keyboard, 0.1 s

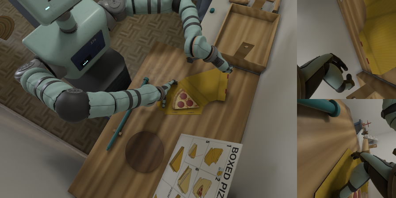R 57 731 300, 39 90 -17, 45 -2 89, 81, tips 13 -32 88, 18 111 89, 4 111 91. L 306 595 391, 68 57 46, -52 -7 85, 6, tips 15 -25 90, 15 -51 92, 5 -36 61. Base. Camera 1548, -7 93 36, 100 8 0

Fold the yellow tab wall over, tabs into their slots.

R> d1 r6 index -1 -1 0 L> f1 x1 index 0 1 -1 middle 0 0 -1
